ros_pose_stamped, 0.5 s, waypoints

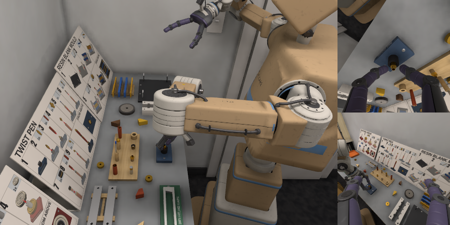R 401 -139 382, 55 70 -45, 80 -60 4, 126, tips 0 -74 146, 0 74 147. L 371 100 55, 29 -15 -95, 46 89 0, 22, tips 0 20 145, 0 -19 146. Base. Camera 231 809 784, 15 -77 -62, -97 -25 7
right_pose: {position: {x: 0.4006, y: -0.1392, z: 0.3820}, orientation: {x: -0.758, y: -0.389, z: -0.475, w: 0.220}}
right_gripper: {position: 0.1261}
right_thumb: {thumb_x: 0.0000, thumb_y: -0.0744, thumb_z: 0.1461}
right_index: {index_x: 0.0000, index_y: 0.0736, index_z: 0.1467}
left_pose: {position: {x: 0.3709, y: 0.1002, z: 0.0555}, orientation: {x: 0.234, y: 0.958, z: -0.038, w: 0.159}}
left_gripper: {position: 0.0220}
left_thumb: {thumb_x: 0.0000, thumb_y: 0.0198, thumb_z: 0.1455}
left_index: {index_x: 0.0000, index_y: -0.0188, index_z: 0.1464}
base: {forward: 0.0000, left: 0.0000, turn_left: 0.000}

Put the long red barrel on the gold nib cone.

right_pose: {position: {x: 0.4004, y: -0.1392, z: 0.3819}, orientation: {x: -0.759, y: -0.389, z: -0.474, w: 0.219}}
left_pose: {position: {x: 0.4272, y: 0.0937, z: 0.0953}, orientation: {x: 0.217, y: 0.961, z: -0.038, w: 0.168}}
left_gripper: {position: 0.0248}
left_thumb: {thumb_x: 0.0000, thumb_y: 0.0214, thumb_z: 0.1455}
left_index: {index_x: 0.0000, index_y: -0.0204, index_z: 0.1463}
base: {forward: -0.0001, left: 0.0000, turn_left: 0.000}
